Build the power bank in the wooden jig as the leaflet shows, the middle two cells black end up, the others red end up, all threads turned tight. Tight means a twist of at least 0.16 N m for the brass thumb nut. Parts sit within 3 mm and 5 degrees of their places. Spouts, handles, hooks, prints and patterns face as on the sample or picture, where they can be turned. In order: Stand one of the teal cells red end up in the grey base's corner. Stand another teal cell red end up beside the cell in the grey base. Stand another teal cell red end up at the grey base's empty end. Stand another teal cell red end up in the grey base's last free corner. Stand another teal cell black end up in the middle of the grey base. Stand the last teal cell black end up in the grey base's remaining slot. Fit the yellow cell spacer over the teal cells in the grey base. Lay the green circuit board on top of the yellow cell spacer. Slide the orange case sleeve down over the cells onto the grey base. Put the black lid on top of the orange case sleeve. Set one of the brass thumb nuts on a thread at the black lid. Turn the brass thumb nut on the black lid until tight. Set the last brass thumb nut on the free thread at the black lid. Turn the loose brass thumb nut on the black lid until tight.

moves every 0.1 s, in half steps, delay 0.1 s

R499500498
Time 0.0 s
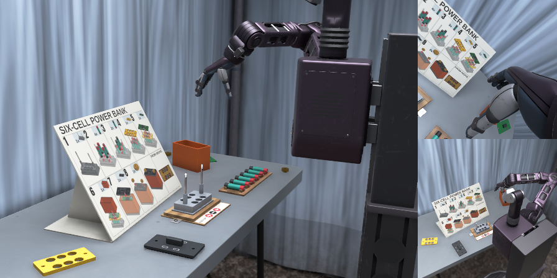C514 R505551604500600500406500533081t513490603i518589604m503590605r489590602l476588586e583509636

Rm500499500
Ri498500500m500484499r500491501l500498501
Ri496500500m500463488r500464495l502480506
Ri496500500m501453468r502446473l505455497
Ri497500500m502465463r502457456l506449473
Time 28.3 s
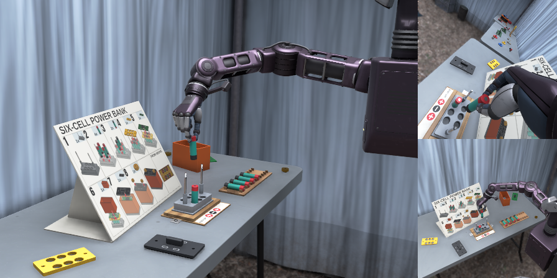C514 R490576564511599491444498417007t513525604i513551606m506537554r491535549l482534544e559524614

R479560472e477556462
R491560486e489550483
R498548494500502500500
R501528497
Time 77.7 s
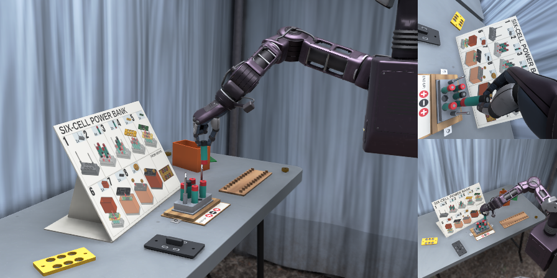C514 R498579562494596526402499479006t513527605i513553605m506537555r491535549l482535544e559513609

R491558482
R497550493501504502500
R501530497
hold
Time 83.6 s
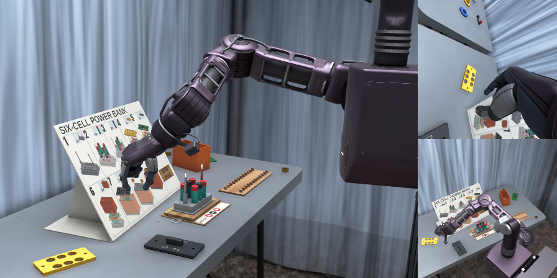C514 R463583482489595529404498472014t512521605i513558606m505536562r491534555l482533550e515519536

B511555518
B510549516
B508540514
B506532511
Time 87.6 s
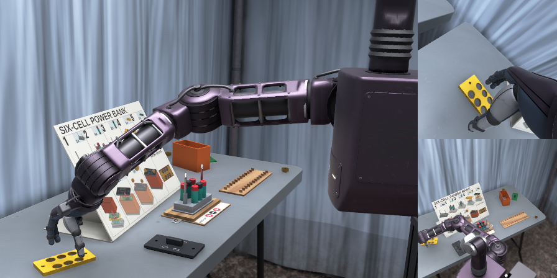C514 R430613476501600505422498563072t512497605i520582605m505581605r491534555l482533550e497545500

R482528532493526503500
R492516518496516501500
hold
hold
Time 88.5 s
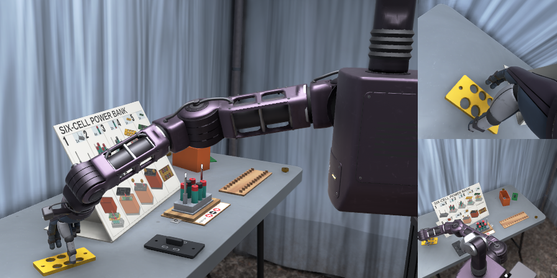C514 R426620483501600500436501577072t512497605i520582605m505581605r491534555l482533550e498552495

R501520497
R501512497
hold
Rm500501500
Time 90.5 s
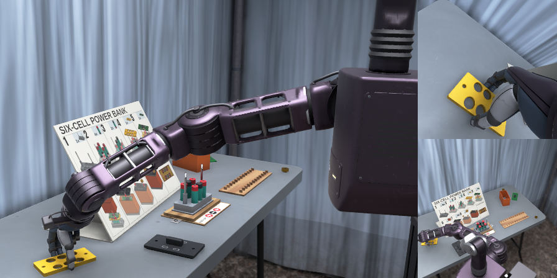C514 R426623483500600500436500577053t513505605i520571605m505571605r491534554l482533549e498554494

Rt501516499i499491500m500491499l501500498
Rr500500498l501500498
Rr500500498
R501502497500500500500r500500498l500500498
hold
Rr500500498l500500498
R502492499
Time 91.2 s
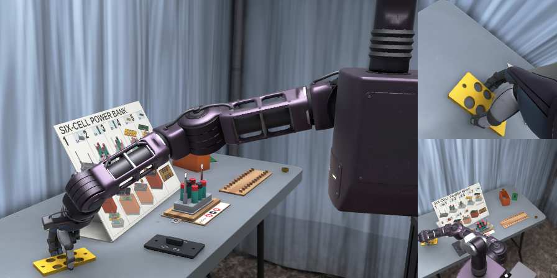C514 R426623483500600500436500577053t513505605i520570606m505570605r492534551l482533545e498554494

R502474499
R503448501r500501498l500501499e494460524
R505428502e495444532
R511420506500498500500
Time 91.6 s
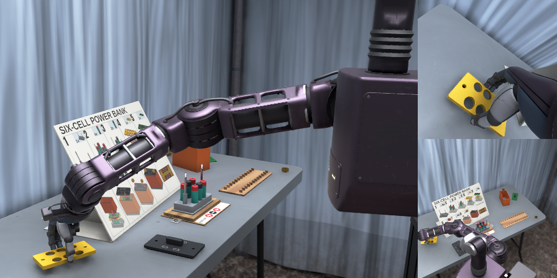C514 R426618483500600500436500576053t513505605i520570606m505570605r492534549l482533544e498551496

R513418512
R519422521500496500500e508434550
R526426529500496500500
R540430543500494500500e522414562
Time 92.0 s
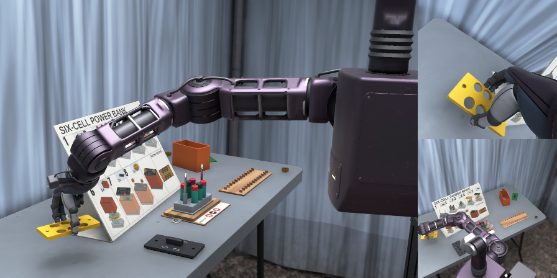C514 R429601487500600500434500575053t513505605i520570606m505570605r492534548l482534543e499536507

R554436558500492500500e534408573
R567448575499488498500e551416588
R577462589499488498500e564442600
R581478593499486498500e577468608
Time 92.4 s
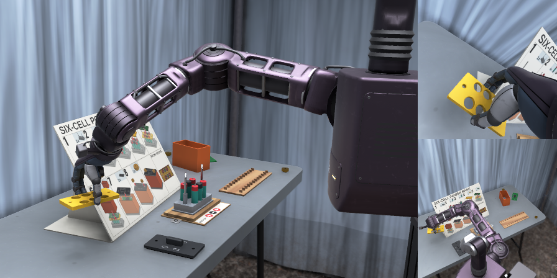C514 R439592498500600500430500571053t513505605i520570606m505570605r492534548l482534543e504523519

R584486596500486500500e586490608
R585492594501486497500
R583492595502486499500
R583494595499486498500
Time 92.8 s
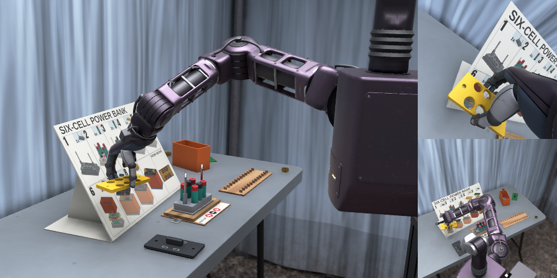C514 R456589519500600500423500563053t513505605i520570606m505570605r492534548l482534543e524520543

R582494593500486500500e620526580
R583494595500486500500e630538572
R583494595500486500500e634552560
R583494595499486498500
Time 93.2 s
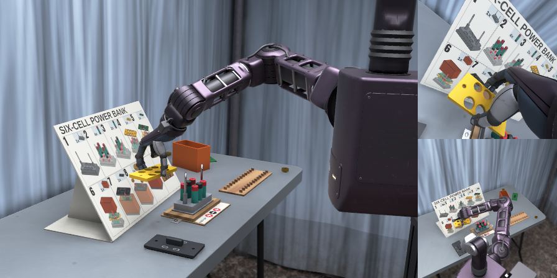C514 R471588538500600499417500556053t513505605i520570606m505570605r492534548l482534543e548526558

R584494596502486499500
R581494593502486499500t499516499i500492499r500501499l500501499
R578494588500486500500
R564504572500488500500
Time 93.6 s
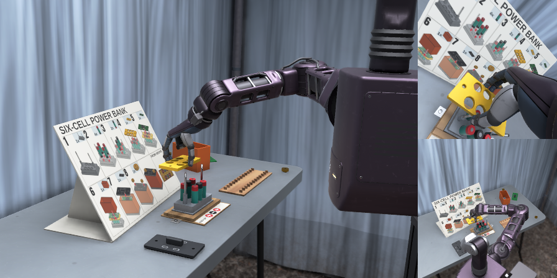C514 R485587554500600500413500549052t512505605i520570606m505570605r492535547l482534543e567533562

R540518545
R519524521
Rt502516499r500501500
hold
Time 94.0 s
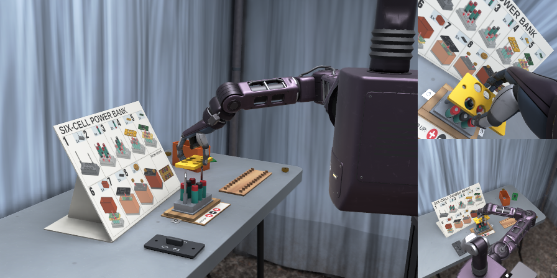C514 R492590562500600500411500545052t511505604i520569605m505570605r492535547l482535542e579538562

hold
R499506496501502497500
R499512496501504497500
R499514496501504497500
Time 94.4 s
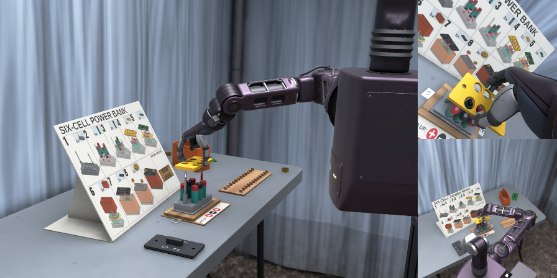C514 R492592562501600500411501546053t512505605i520570605m505570605r492536547l482535542e579538562

R499512498
R499512498
R499510498
R499506498
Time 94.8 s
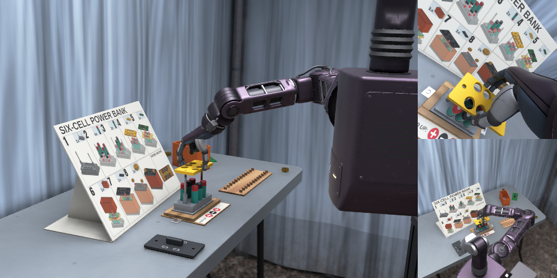C514 R492594562501600500412501547053t512505605i520570605m505570605r492536547l482535542e578537562

hold
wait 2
R501504497t502516499
R501512497
R501516497500498500500
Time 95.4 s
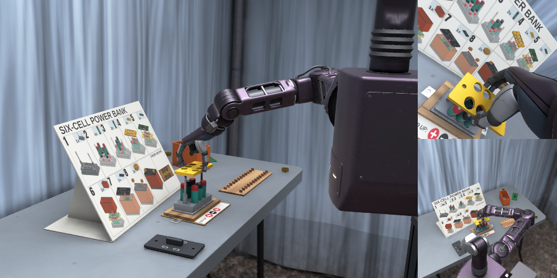C514 R492595562501600500412501547053t513505605i520570605m505570605r492536547l482535542e578538562

R499514498
hold
hold
R501500497
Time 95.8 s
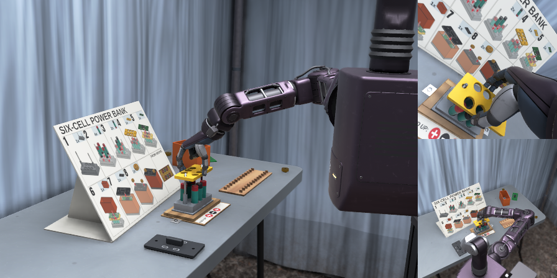C514 R492597562501600500411501546053t513505605i520570605m505570605r492536547l482535542e577538562

hold
hold
R499512498t502525497i499488498m500488497
R500524500t503531495i498485498m500485497
R500532500t503532495
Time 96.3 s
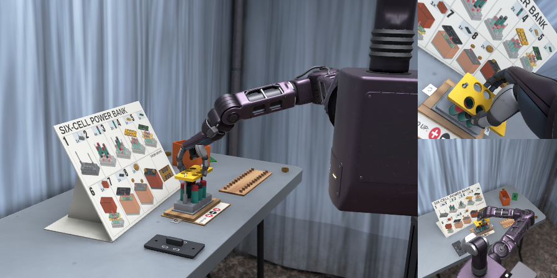C514 R492598562501600500411501546052t513505605i520569605m505570605r492536547l482535542e577538562

R502528499t502533494i498484498m499484496
R501526497498498501500
R501522497
R499522498500500500500
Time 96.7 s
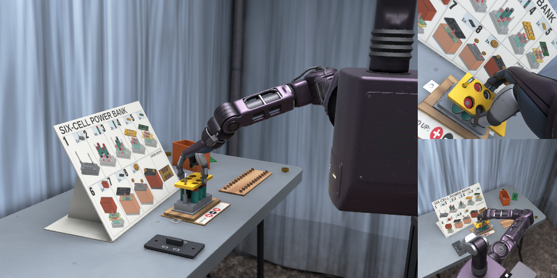C514 R492604562501600500411501546051t513505605i519569605m505569605r492536547l482535542e576538562

R499520498
R499518498
R502516499
hold
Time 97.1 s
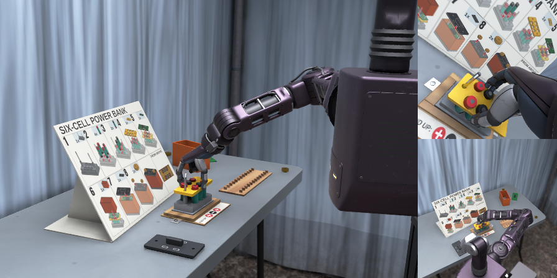C514 R492608562501600500411501546051t513505605i519569605m505569605r492536547l482535542e574538562

hold
hold
R500502500
R500500500t500525497i500488499m500488498
R500498500t500509500i500496500m500496500
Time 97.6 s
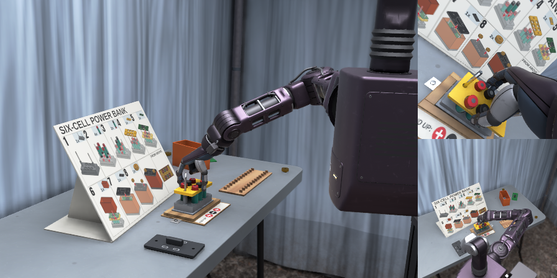C514 R492608562501600500411501546051t513505605i519569605m505569605r492536547l482535542e574538562

Rt500499500i500501500m500501500
R501498497t500497500i499503500m500503500
Rt500496500i499505500m500505500
Rt500494500i500509500m500509500r500500501l500499503
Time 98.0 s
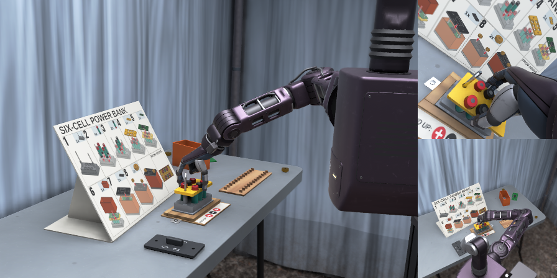C514 R492608563501600500411501546058t513501605i519573605m505572605r492536547l482535542e574538562

Rt500498500i501506500m500507500r500498505
Rm500504500r500499504l500499505
R499490498l500499502
R499476498r500498503l500500501
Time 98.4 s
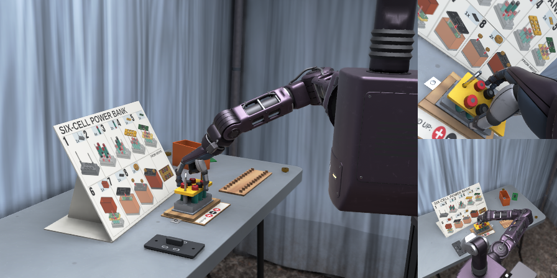C514 R492607563501600500411501546067t513499605i520579605m505579605r492535551l482533547e575538562

R499454498m501500500r500498503l500500501
R499430498l500500502
R499416498r500501502l501499503
R501412497
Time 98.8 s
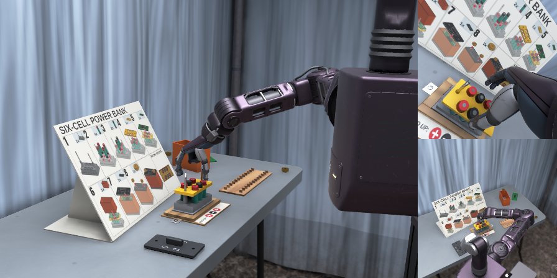C514 R492598563501600500411501546067t513499605i520579605m506579605r492533554l481533548e577538562

R501422497
R499440498
R499462498
R499482498
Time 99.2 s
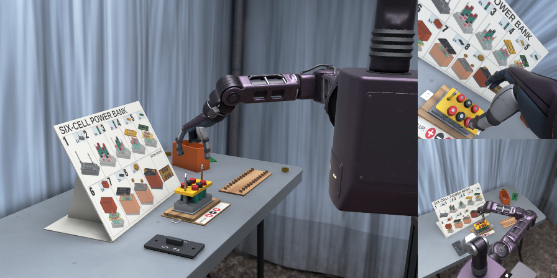C514 R492584563501600500411501546067t513499605i520579605m506579605r492534555l482532550e580537562

hold
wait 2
R499498498
Re502510499
Re502520499
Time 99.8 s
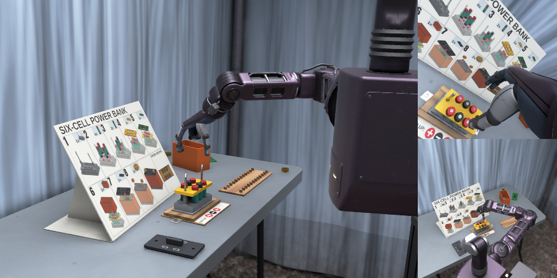C514 R492583563501600500411501546067t513499605i520579605m506579605r492534555l482532550e580537562

Re502528499
Re500532500
Re500536500
Re498538501
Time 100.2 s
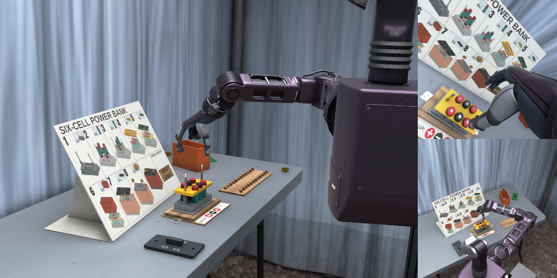C514 R492583563501600500411501546067t513499605i520579605m506579605r492534555l482532550e580543562

Re498538501
Re496534501
R499500498e498528501
Re498520501
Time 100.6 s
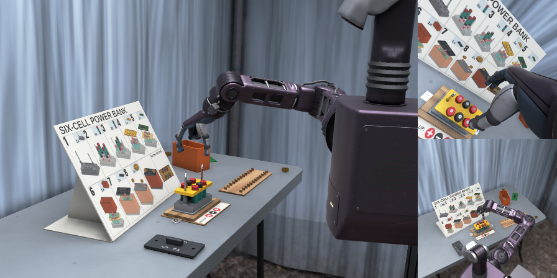C514 R492583563501600500411501546067t513499605i520579605m506579605r492534555l482532550e579550562

hold
hold
hold
hold
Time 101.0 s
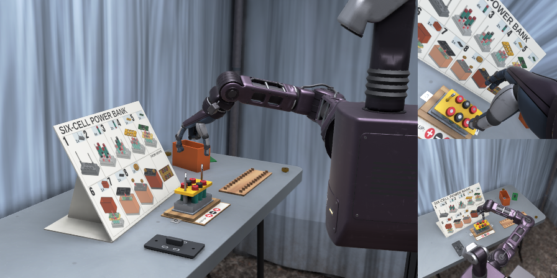C514 R492583563501600500411501546067t513499605i520579605m506579605r492534555l482532550e578551562

hold
B500498500
B499493501
B498486501
B497478502
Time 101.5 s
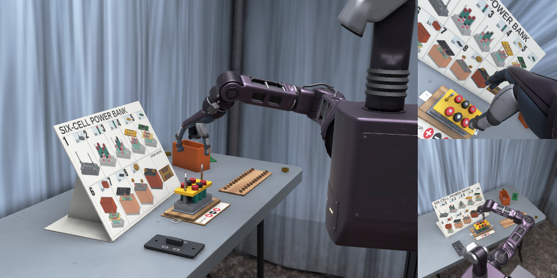C514 R492583564501600500411501546067t513499605i520579605m506579605r492534555l482532550e579551563

B496472502
B495465503
B495460504
B494454505
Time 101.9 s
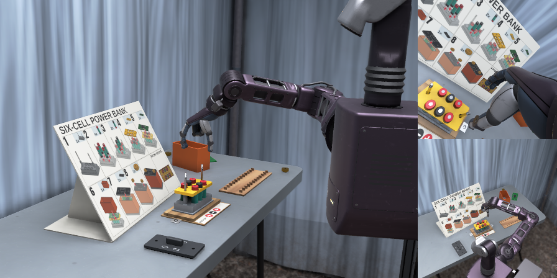C514 R495583576501600500411501545067t513499605i520579605m506579605r492534555l482532550e581551574

R499500498 B494449505
B493445505
B492442505
B492439506
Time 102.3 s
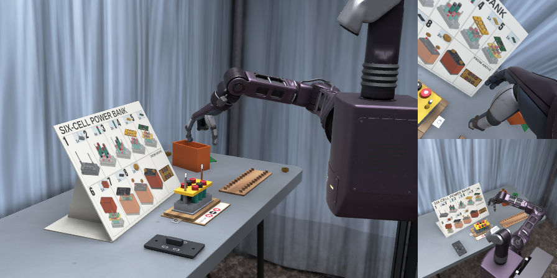C514 R498583595501600500410501544067t513499605i520579605m506579605r492534555l482532550e584551594

B492437506
B492437506
B491437506
B492437506
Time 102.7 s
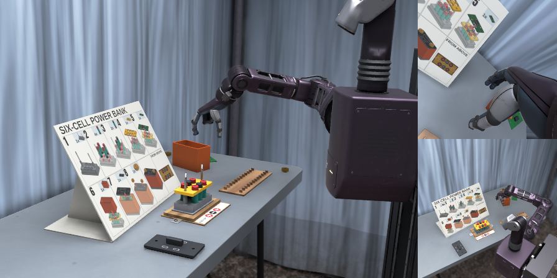C514 R503583622501600500409501542067t513499605i520579605m506579605r492534555l482532550e589551626

B492439505
B492441505
B493445505
B494448505
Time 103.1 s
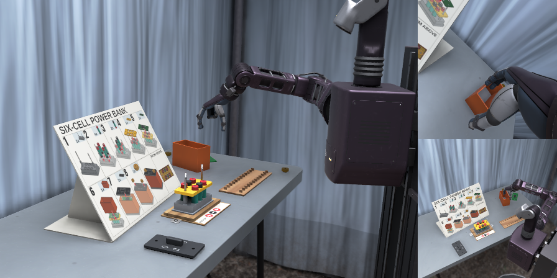C514 R506583643501600500409501541067t513499605i520579605m506579605r492534555l482532550e592551644

B494453504
B494459504
B495465504
B496470503
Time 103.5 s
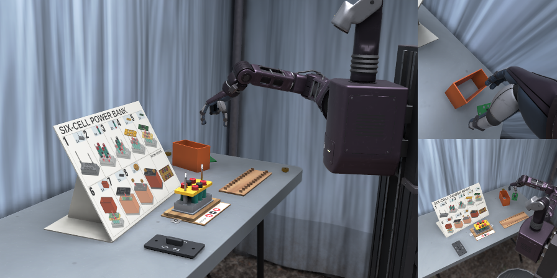C514 R508583662501600500408501539067t513499605i520579605m506579605r492534555l482532550e594551667

B497477502
B498485501
B499492501
hold
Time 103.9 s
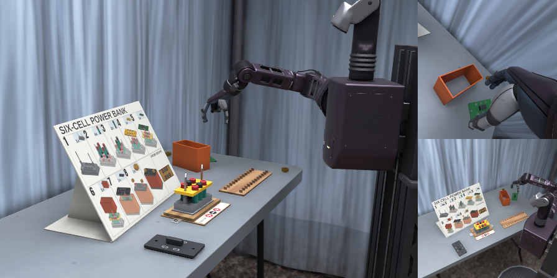C514 R509583669501600500408501539067t513499605i520579605m506579605r492534555l482532550e595551675

hold
hold
hold
hold
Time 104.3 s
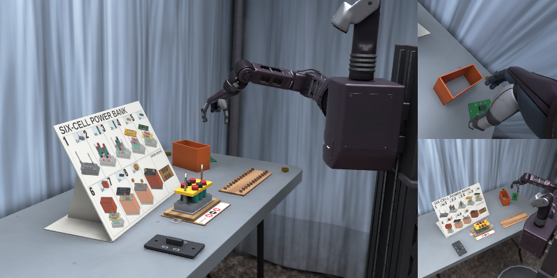C514 R509583668501600500408501539067t513499605i520579605m506579605r492534555l482532550e595551675

R497492508500492500500t499511500i500488500m500488500
R493488520500482500500
R488496537501470502500t500510500i500489500m500488500
R486512548501462502500t500509500
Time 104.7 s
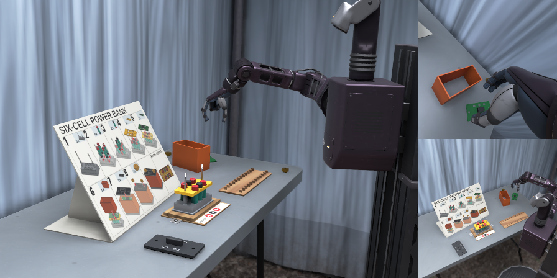C514 R508582672501600500404501529045t512509605i520567605m506568605r492534555l482532550e595551675

R486522553501458502500t500509500i500495500m500495500
R484524553500456500500t500503500i500495500m500495500
R483524551500456500500t500503500
R484524553500456500500t500504499m500497499
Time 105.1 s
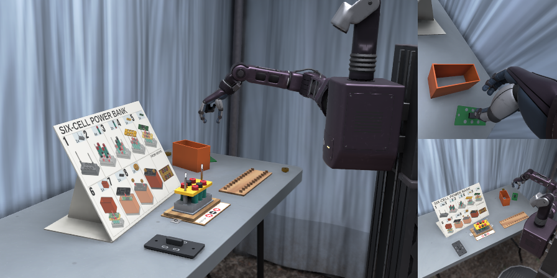C514 R505586681501600499400501505033t513516605i520562605m506562605r492534555l482532550e594551675

R486526553501456502500t500501500m500499500
R486524553501456502500t500501500
R485520546501462502500
R487516539503468501500
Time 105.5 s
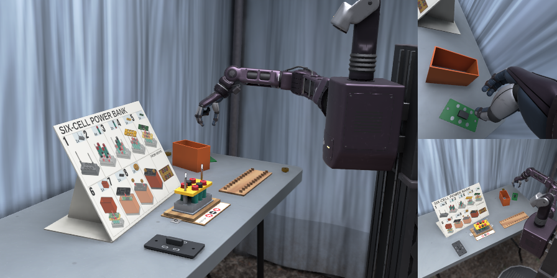C514 R502591691501600499403501477030t512518605i520561605m506560605r492534555l482532550e586548674

R493510522503480501500
hold
hold
hold
